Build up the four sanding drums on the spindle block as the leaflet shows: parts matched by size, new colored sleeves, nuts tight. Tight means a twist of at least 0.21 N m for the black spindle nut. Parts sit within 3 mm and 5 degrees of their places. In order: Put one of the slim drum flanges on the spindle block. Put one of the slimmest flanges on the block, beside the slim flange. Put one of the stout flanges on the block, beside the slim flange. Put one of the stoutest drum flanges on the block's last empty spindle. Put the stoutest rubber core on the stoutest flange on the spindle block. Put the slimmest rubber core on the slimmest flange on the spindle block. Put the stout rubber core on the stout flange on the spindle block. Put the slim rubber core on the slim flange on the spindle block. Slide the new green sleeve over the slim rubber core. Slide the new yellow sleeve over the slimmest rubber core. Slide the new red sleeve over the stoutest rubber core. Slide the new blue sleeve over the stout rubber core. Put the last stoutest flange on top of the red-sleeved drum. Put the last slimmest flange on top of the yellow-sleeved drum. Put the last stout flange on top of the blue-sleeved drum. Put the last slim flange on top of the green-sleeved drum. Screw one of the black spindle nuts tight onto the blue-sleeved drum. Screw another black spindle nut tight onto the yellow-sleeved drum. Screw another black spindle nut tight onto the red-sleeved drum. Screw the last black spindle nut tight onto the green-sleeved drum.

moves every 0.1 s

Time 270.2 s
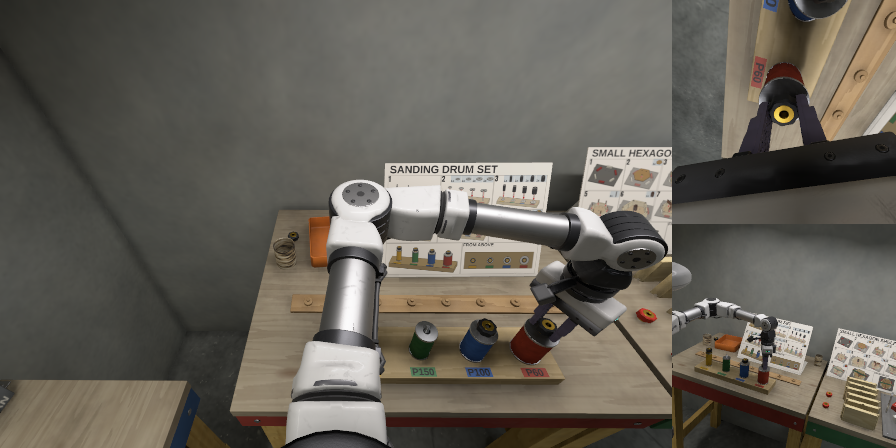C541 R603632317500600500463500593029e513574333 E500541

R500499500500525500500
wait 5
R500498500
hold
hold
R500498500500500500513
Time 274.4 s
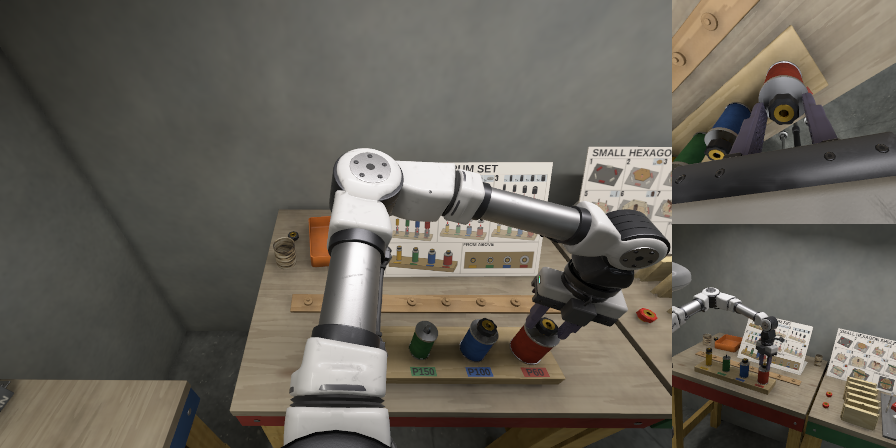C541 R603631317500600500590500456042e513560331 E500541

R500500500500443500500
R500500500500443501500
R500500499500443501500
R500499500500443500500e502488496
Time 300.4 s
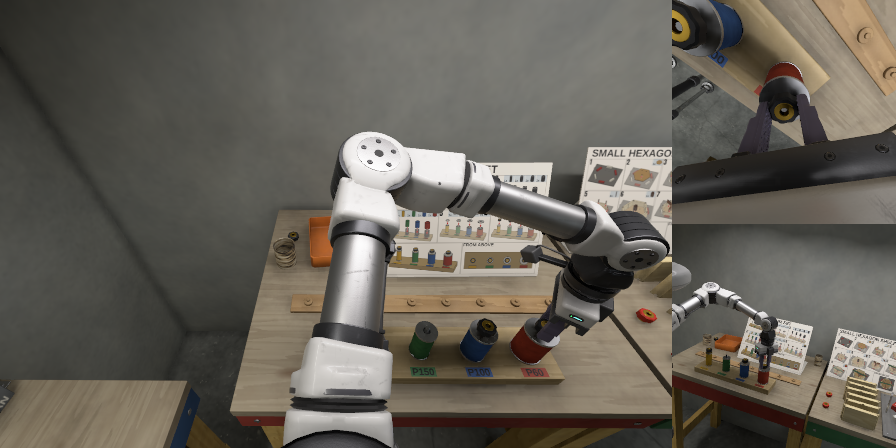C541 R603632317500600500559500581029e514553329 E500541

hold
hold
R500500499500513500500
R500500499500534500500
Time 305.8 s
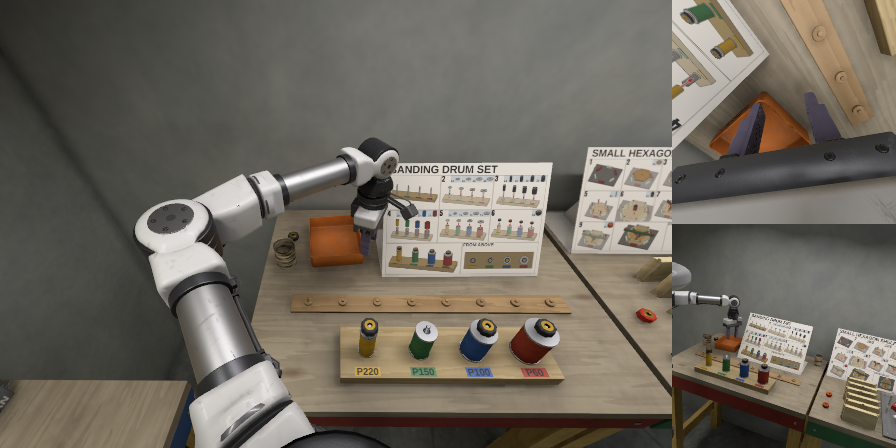C541 R523631374500600500462500407047e451571318 E500541

R452505534500479500500
R452505534500479500500
R452505534500479501500
R451505535501480501500
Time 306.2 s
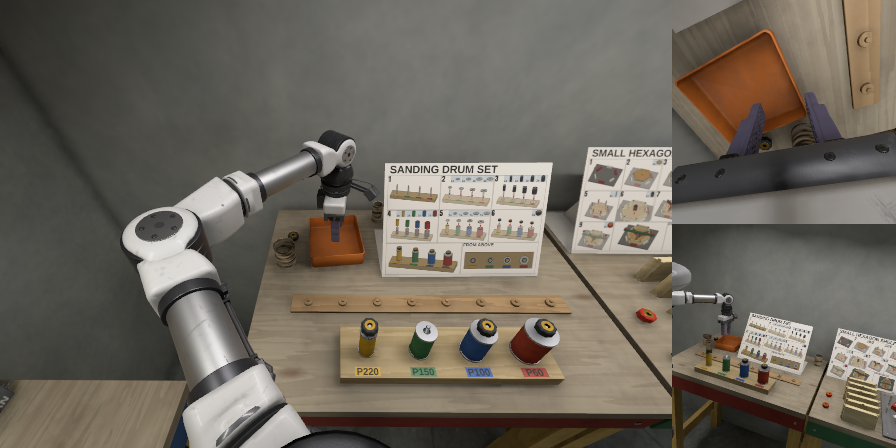C541 R506633387500600499487500401047e448573316 E500541

R452505535501480500500
R452506534501480500500
R452508534500479500500
R457515531500481500500
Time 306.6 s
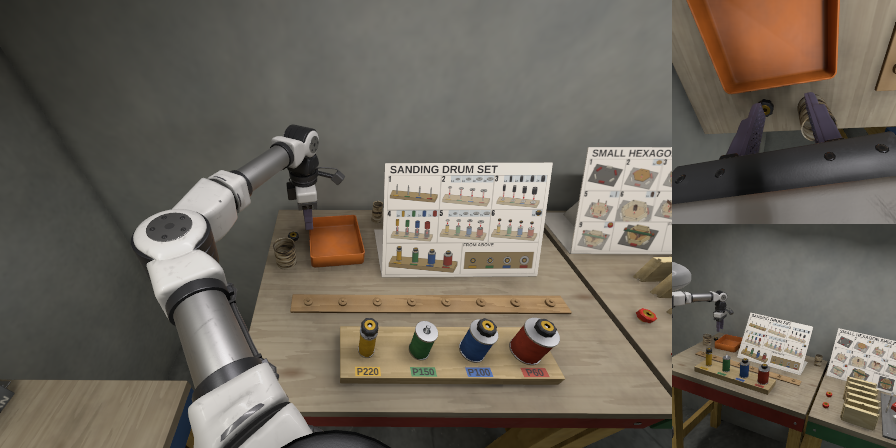C541 R486635401500600500515500401047e451575318 E500541

R465527526501485500500
R477533518501490501500
R488530509501495501500
R497519504
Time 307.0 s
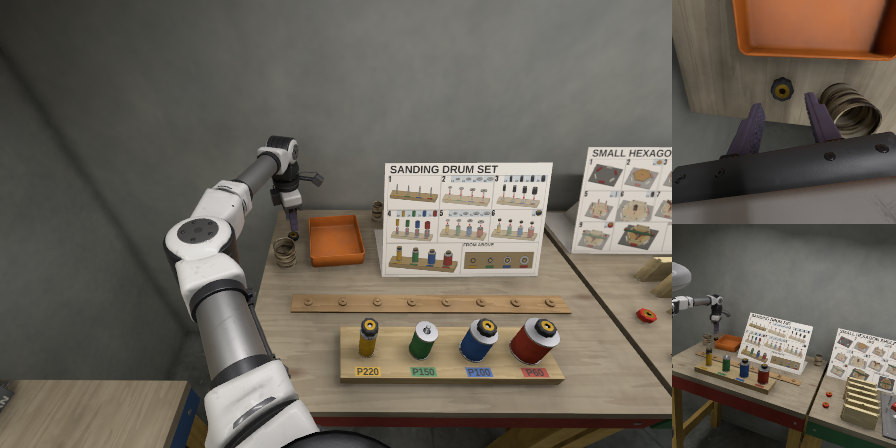C541 R473647410500600500534500406047e456581321 E500541

R499509501
hold
R501501500500500500500
hold
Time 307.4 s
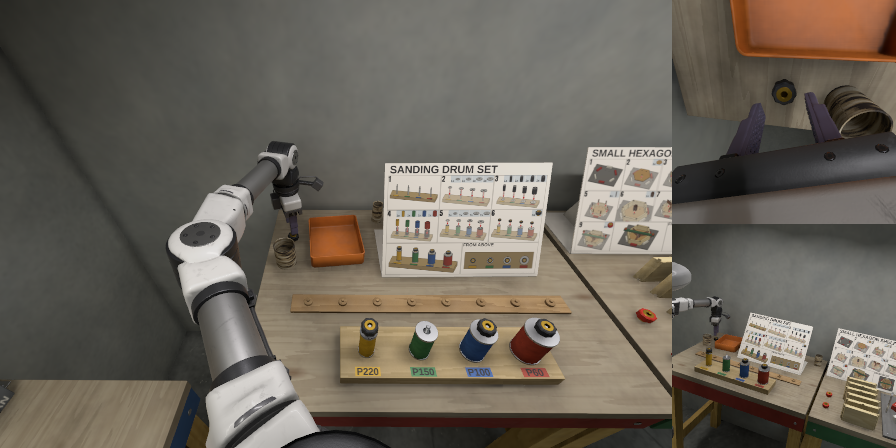C541 R473649410500600500534500406047e456582321 E500541

hold
R501504501500497500500
R501510501500493500500
R501519501500491500500
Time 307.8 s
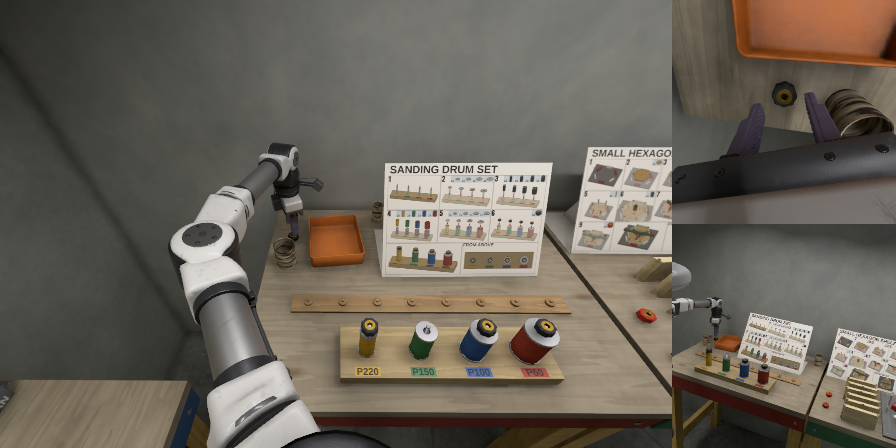C541 R473650411500600500537500407047e456583322 E500541

R501524501500492500500
R501522500
R500516500
R500508500
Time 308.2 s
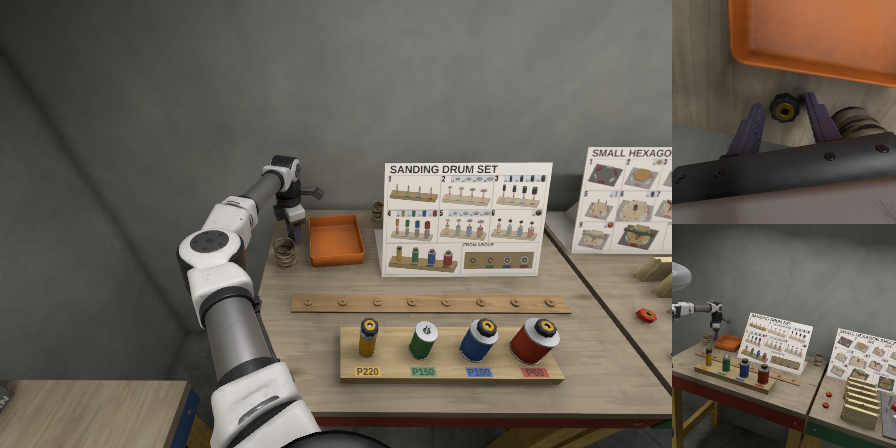C541 R473659411500600500545500411047e457587322 E500541

hold
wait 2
R500500500500500500460
R500500500500500500460
R500500500500500500460
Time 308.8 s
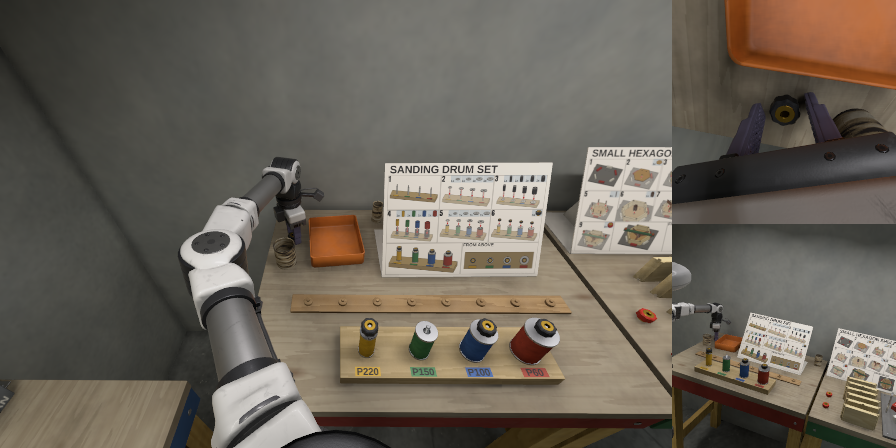C541 R474660411500600500545500410047e457588322 E500541

hold
R500500500500500500460
hold
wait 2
R500496500
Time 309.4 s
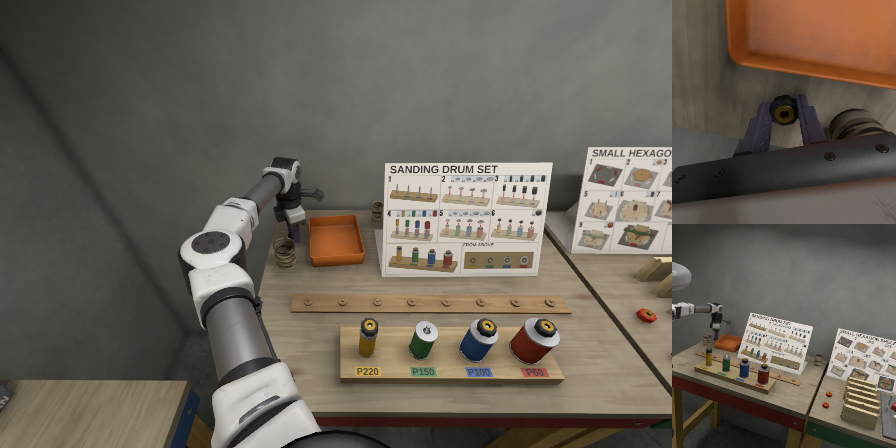C541 R474660411500600500545500410029e457588322 E500541

R500488500
R500474500
R500461499
R503452495500498500500
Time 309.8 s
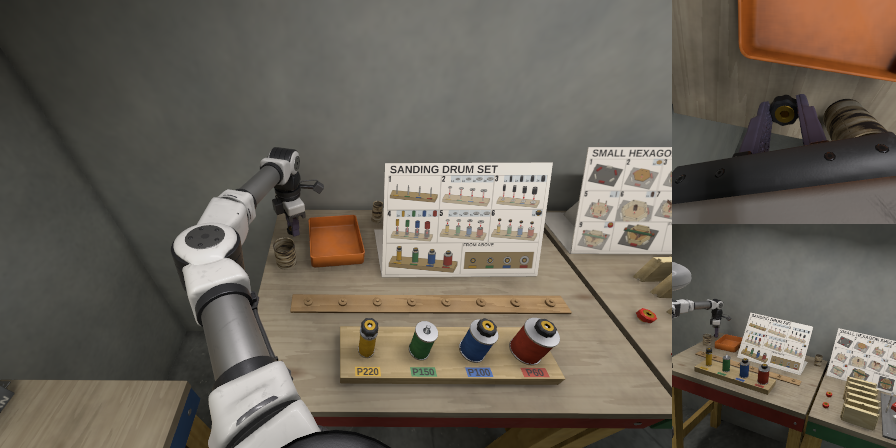C541 R474651411500600500545500410029e456583322 E500541

R508448489500497500500
R516452480499495500500
R524461471499492500500
R530475463499490500500e478486481
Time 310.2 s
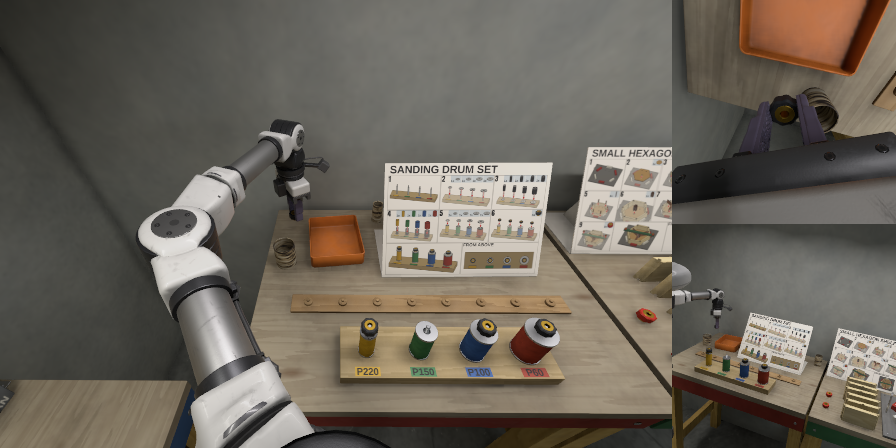C541 R479632404500600500551501414029e450573317 E500541

R534486458499488500500
R536493456499488500500
R537496455499488500500
R537497455499488499500
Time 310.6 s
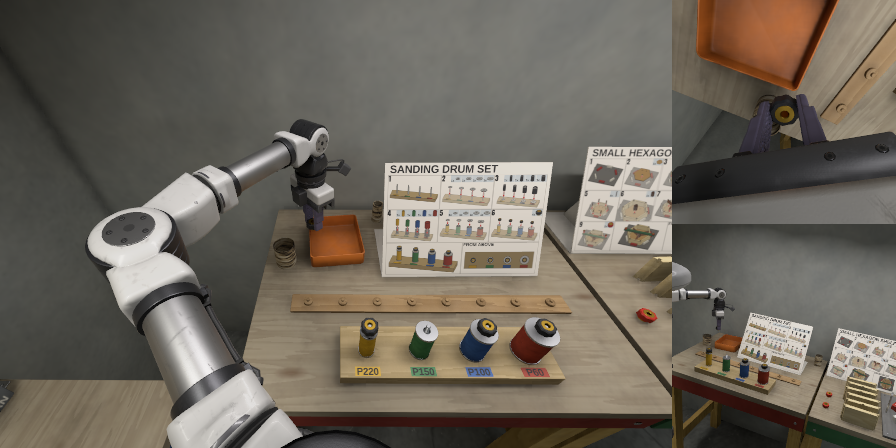C541 R493627387499600501564501423029e443568310 E500541

R537497455499487499500
R537497455499487500500
R537497455499487500500
R537497456500488500500
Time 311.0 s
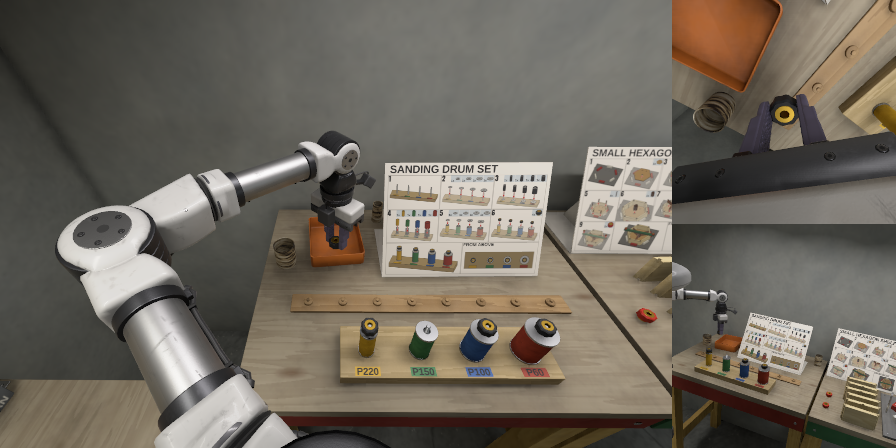C541 R507626368499600500576501436029e440565307 E500541

R537497456500488500500
R537497456499488500500
R538497456499487499500e507494505
R538497456500487499500
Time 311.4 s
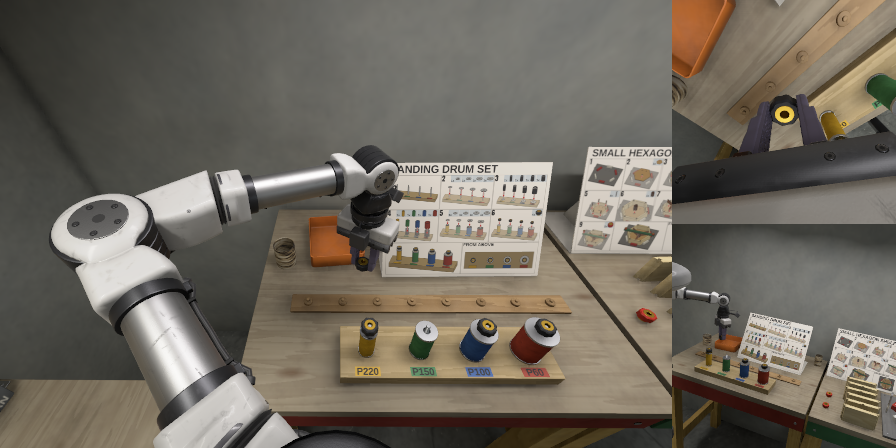C541 R520624353499600500585501447029e442561307 E500541

R537497456500488500500
R536496456499488500500
R536496456499488500500
R535497457500488500500
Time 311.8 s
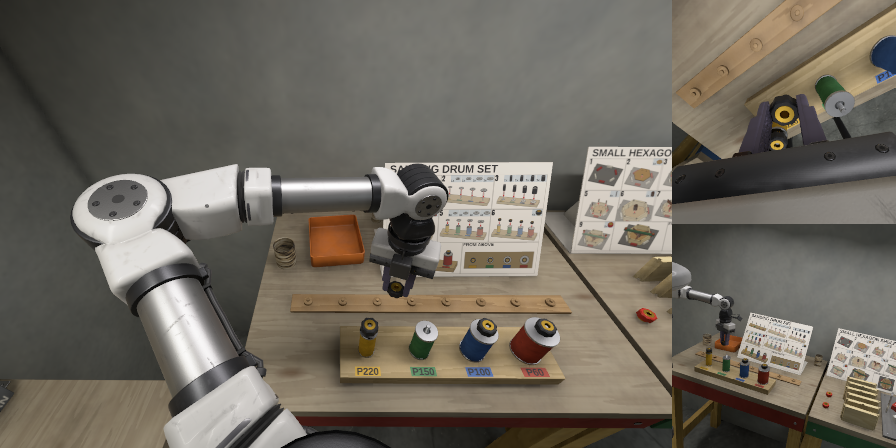C541 R534623335500600500593500463029e448556311 E500541

R534498459500488500500
R528502467500491500500
R517509479499494500500
R508511491e507507508
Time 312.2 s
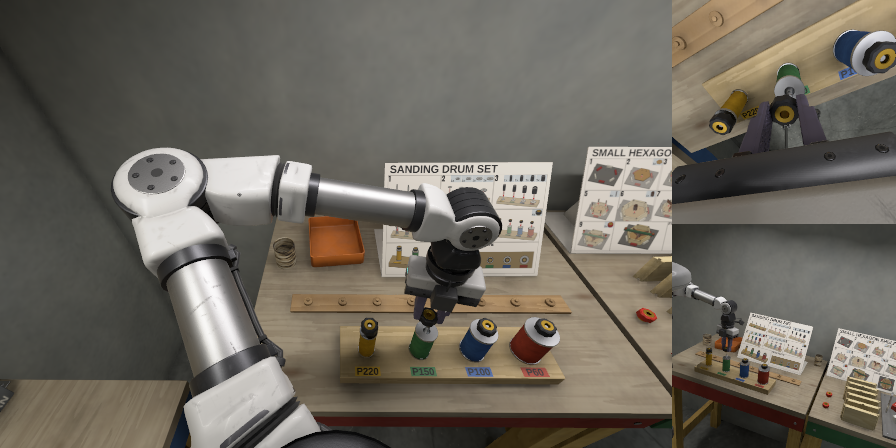C541 R546623320499600500597501476029e457552316 E500541

Re501507504
hold
R500500500
hold
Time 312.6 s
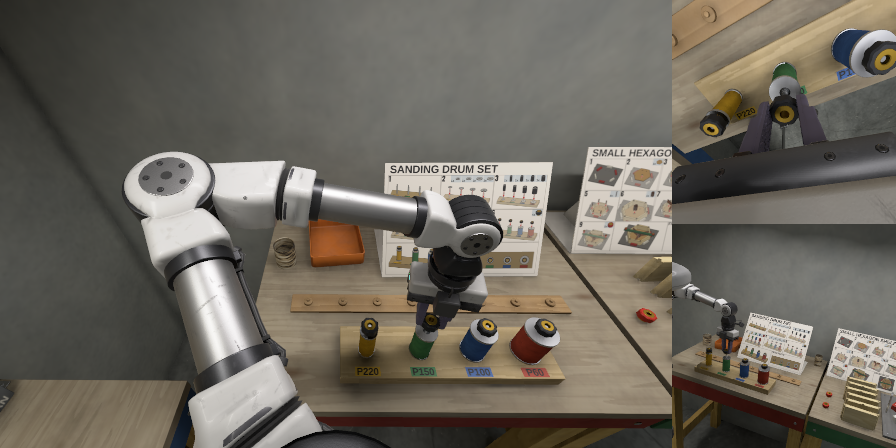C541 R547625318500600500598500478029e457554317 E500541

R500501500
R501503501
R501507502
R501509502
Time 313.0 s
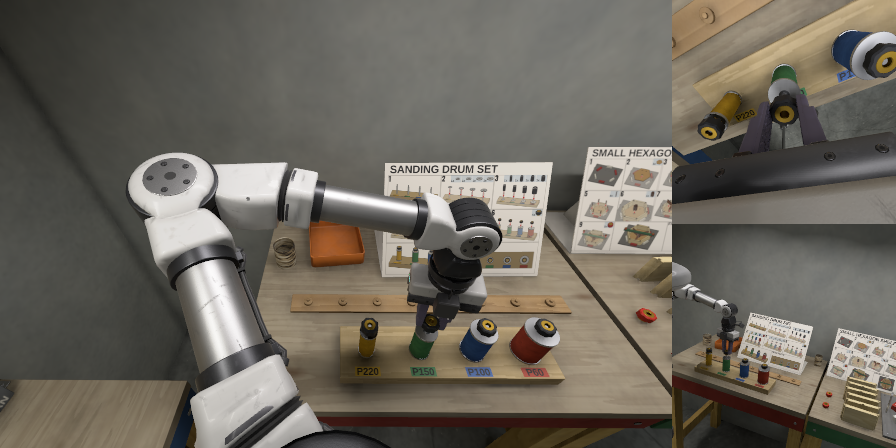C541 R548627319500600500597500478029e458554318 E500541

R500510501
R500511501
R500514501
R500513499499500500500
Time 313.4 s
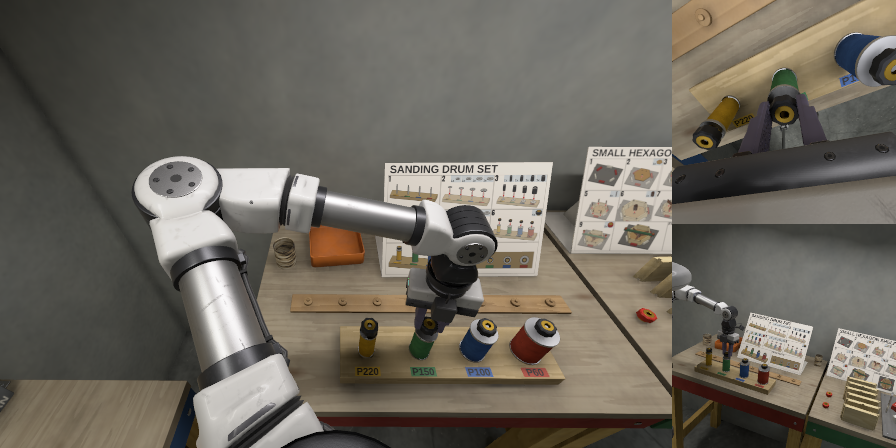C541 R548630319500600500598500478029e458556318 E500541

hold
hold
R500503499500521500500
R500503499500542500500
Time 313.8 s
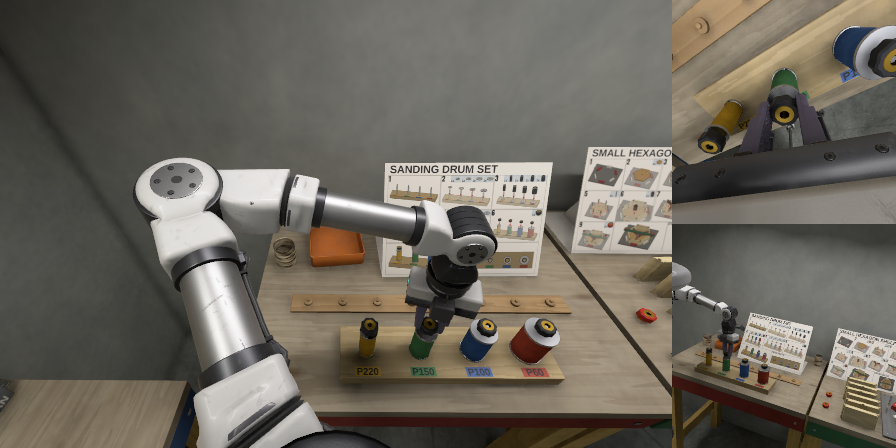C541 R548630319500600500592500462029e458556319 E500541

R499503499500555500500
R499503499499556500500
R499503499499556500500
R498503500499556500500
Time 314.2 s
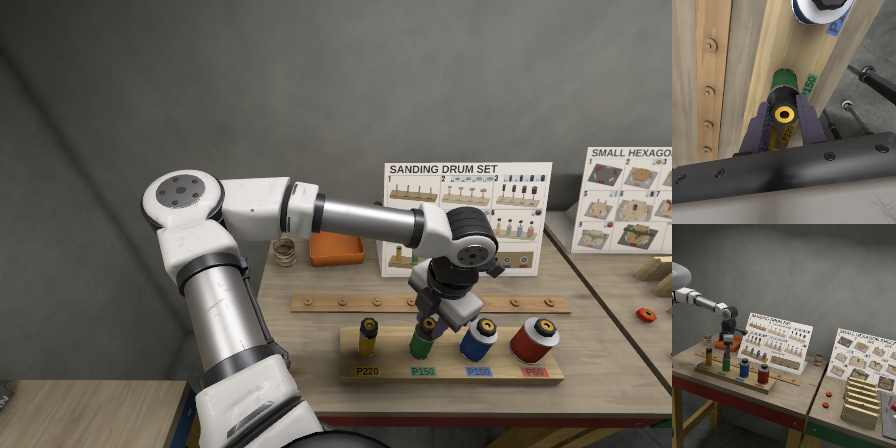C541 R548630319500600501541501409029e458561320 E500541

R498503500499556500500
R498503500499556500500
R498503501499555500500
R498503501499555500500
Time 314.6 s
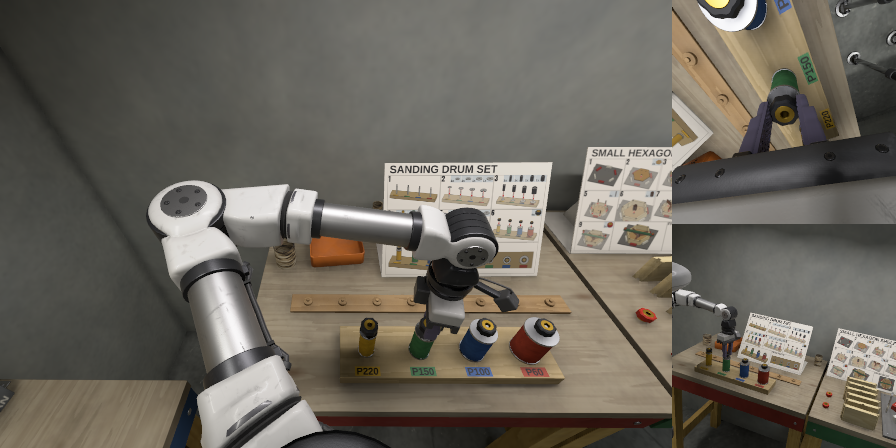C541 R548630319500600501475501403029e457565321 E500541

R498503502499556500500
R498503503499556500500
R498503503500556500500
R498503504500556500500
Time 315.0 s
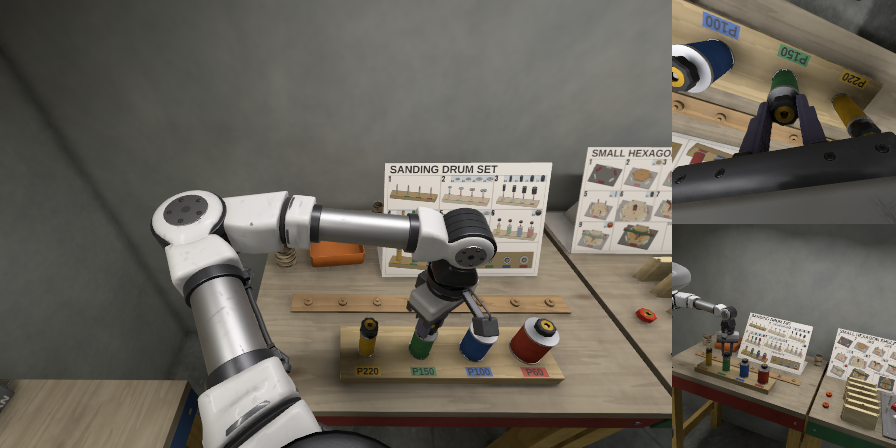C541 R548630318501600500411501455029e457570321 E500541

R499503504500556500500
R499502504500555500500
R500502504500555500500
R500502504500556500500
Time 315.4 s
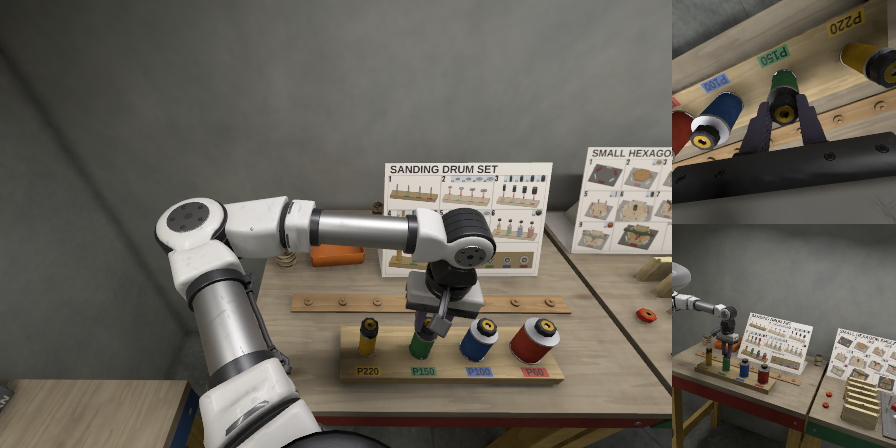C541 R548630318500600499404500529029e457573322 E500541

R500502504500556500500
R501502504500556500500
R501502504500555500500
R502502504500552499500
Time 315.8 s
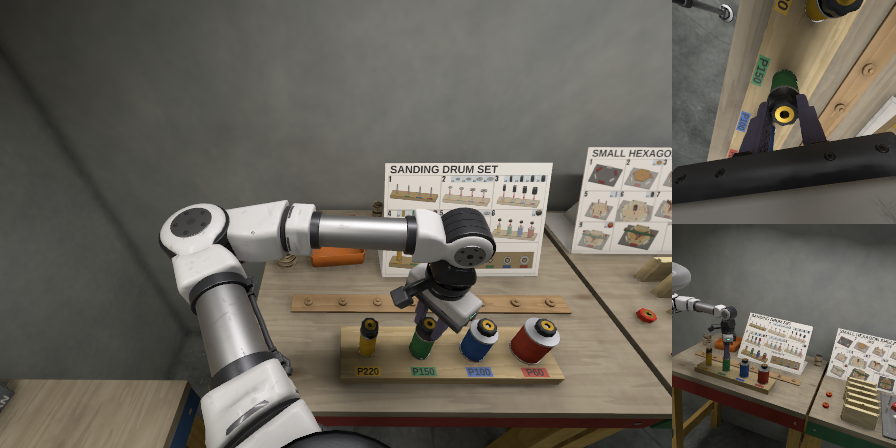C541 R547630318500600500450500587029e457576322 E500541

R502502503500535499500
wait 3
R503502503500500499513
hold
hold
